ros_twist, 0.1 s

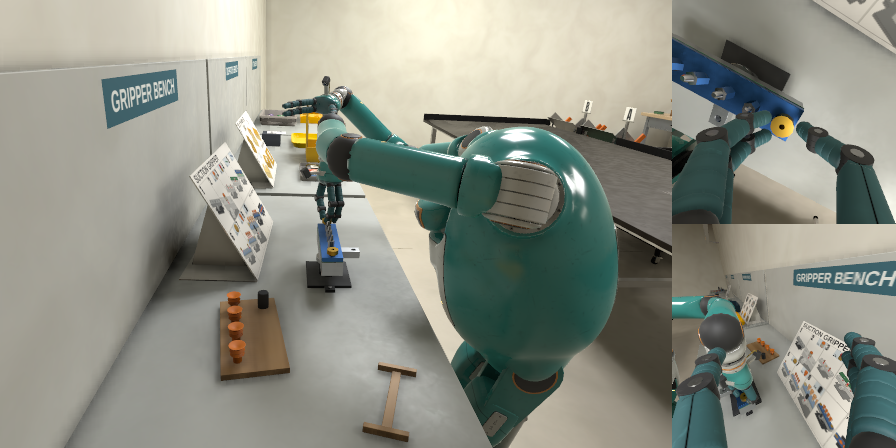R 523 -285 379, 24 96 -13, 97 -24 3, 126, tips 0 -75 146, 12 74 147, -12 74 147. L 430 -133 129, -2 15 -99, 63 -76 -13, 27, tips 0 22 145, 12 -22 147, -12 -21 147. Base. Camera 222 1000 536, 15 -93 -35, -98 -18 5

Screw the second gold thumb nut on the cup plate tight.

right_twist: {linear: {x: 0.000, y: 0.000, z: 0.000}, angular: {x: 0.00, y: 0.00, z: 0.00}}
right_gripper: {position: 0.126}
right_thumb: {thumb_x: 0.000, thumb_y: 0.000, thumb_z: 0.000}
right_index: {index_x: 0.000, index_y: 0.000, index_z: 0.000}
right_middle: {middle_x: 0.000, middle_y: 0.000, middle_z: 0.000}
left_twist: {linear: {x: 0.000, y: 0.006, z: 0.002}, angular: {x: 0.07, y: -0.31, z: 2.03}}
left_gripper: {position: 0.027}
left_thumb: {thumb_x: 0.000, thumb_y: 0.000, thumb_z: 0.000}
left_index: {index_x: 0.000, index_y: 0.000, index_z: 0.000}
left_middle: {middle_x: 0.000, middle_y: 0.000, middle_z: 0.000}
cmd_vel: {linear: {x: 0.000, y: 0.000}, angular: {z: 0.00}}
